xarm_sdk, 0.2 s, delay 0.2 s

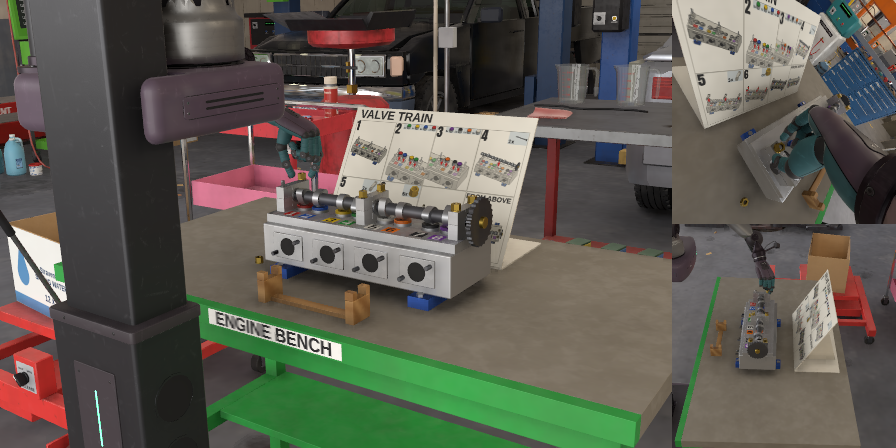R 464 146 176, 0 0 -100, 48 -88 0, 13, tips 15 27 124, 15 67 125, 6 43 74, -10 40 65, -21 39 59. Base. Camera -735 -825 499, 77 57 -27, 59 -81 -3
arm.set_servo_cartesian([464.1, 146.3, 175.7, 179.9, 0.2, 28.7])
arm.set_gripper_position(112)
arm.move_thumb(15.3, 27.4, 124.0)
arm.move_index(15.4, 66.9, 125.2)
arm.move_middle(6.4, 43.2, 74.1)
arm.move_ring(-9.7, 39.7, 65.5)
arm.move_little(-21.3, 38.7, 59.4)
base.move(0.0, 0.0, 0.0)

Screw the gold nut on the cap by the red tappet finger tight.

arm.set_servo_cartesian([464.4, 146.3, 175.9, 179.8, 0.2, 26.5])
arm.set_gripper_position(61)
arm.move_thumb(15.3, 31.4, 124.0)
arm.move_index(15.4, 62.9, 125.2)
arm.move_middle(6.4, 43.3, 74.3)
arm.move_ring(-9.8, 39.8, 65.0)
arm.move_little(-21.1, 38.7, 59.5)
base.move(0.0, -0.1, 0.0)
